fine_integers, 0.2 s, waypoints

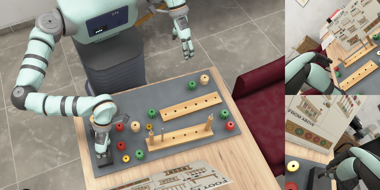R 609 -226 98, 0 0 -100, 75 -67 0, 0, tips 13 34 105, 18 47 106, 3 45 106. L 455 164 316, 0 0 -100, -100 0 0, 81, tips 13 10 103, 18 -89 104, 3 -90 105. Camera 990 -202 1077, -47 18 -86, 43 90 -5
60912,-22625,9810,-28646,-12843,-6,0,1311,3390,10471,1798,4696,10560,319,4550,10560,45518,16419,31581,22209,-22192,-27,8060,1267,1032,10331,1784,-8904,10426,345,-8953,10525

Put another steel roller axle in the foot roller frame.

61199,-22455,13279,-28646,-12991,90,0,1296,3838,10333,1772,4353,10470,349,4343,10471,45466,16512,31589,22214,-22201,-15,8060,1267,1032,10331,1784,-8904,10426,345,-8953,10525
